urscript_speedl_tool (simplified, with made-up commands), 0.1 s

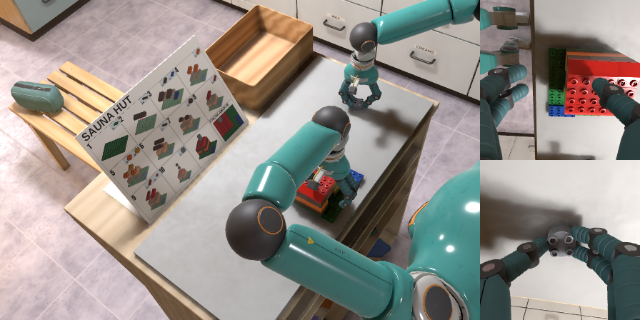R 207 1056 962, 1 100 1, -92 1 39, 22, tips 0 -20 145, 12 19 146, -12 19 146. L 83 964 612, 0 100 0, -80 0 60, 70, tips 0 44 146, 12 -43 146, -12 -43 147. Base. Camera 1951, -10 80 59, 99 13 0

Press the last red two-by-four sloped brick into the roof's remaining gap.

right: speedl(in_tool([0.000, 0.000, 0.000, 0.00, 0.00, 0.00]), a=5)
right: rq_move(240)
right: set_thumb([0.000, 0.000, 0.000])
right: set_index([0.000, 0.000, 0.000])
right: set_middle([0.000, 0.000, 0.000])
left: speedl(in_tool([0.007, -0.004, 0.065, 0.00, 0.00, 0.00]), a=5)
left: rq_move(112)
left: set_thumb([0.000, 0.000, 0.000])
left: set_index([0.000, 0.000, 0.000])
left: set_middle([0.000, 0.000, 0.000])
set_base([0.000, 0.000, 0.00])
